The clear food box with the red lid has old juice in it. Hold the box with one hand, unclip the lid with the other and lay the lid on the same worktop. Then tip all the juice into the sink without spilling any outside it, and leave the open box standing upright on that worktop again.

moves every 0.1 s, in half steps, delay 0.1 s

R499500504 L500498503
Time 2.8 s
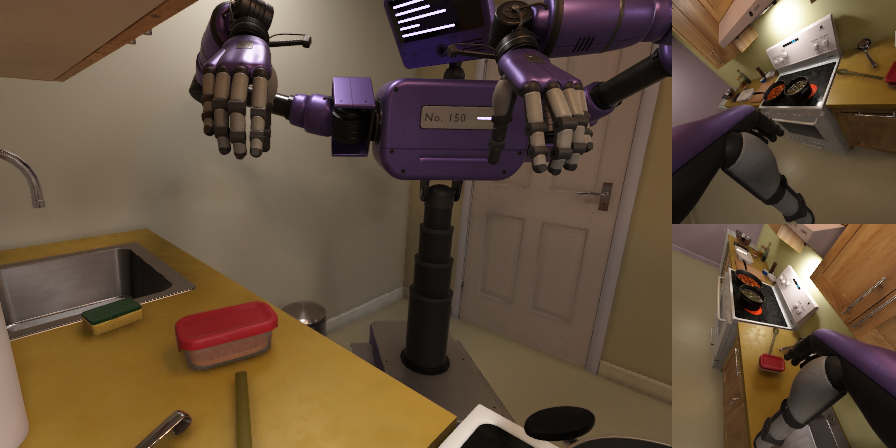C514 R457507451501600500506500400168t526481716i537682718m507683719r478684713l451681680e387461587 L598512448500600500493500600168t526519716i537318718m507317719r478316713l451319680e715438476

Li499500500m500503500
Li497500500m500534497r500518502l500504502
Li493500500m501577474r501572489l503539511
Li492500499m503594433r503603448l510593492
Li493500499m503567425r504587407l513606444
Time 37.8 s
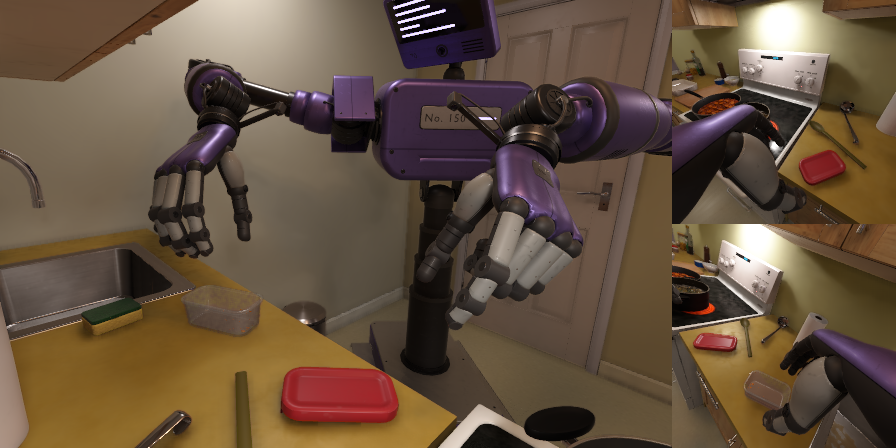C514 R444551420522596485465494407104t526517718i537646719m507647719r478647713l452651691e387458576 L538552366445584498496500600075t526488718i526350719m511424630r483430616l463432604e687493461

hold
hold
hold
hold
hold
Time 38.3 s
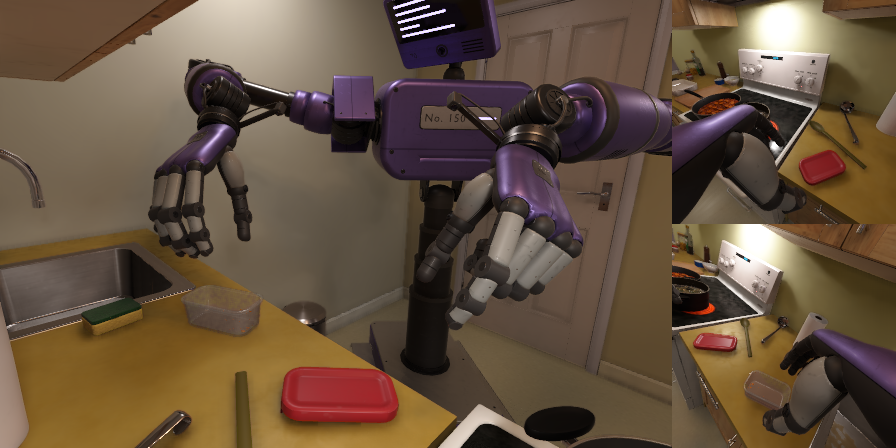C514 R444551420522596485465494407104t526517718i537646719m507647719r478647713l452651691e387458576 L538552366445584498496500600075t526488718i526350719m511424630r483430616l463432604e687493461

done
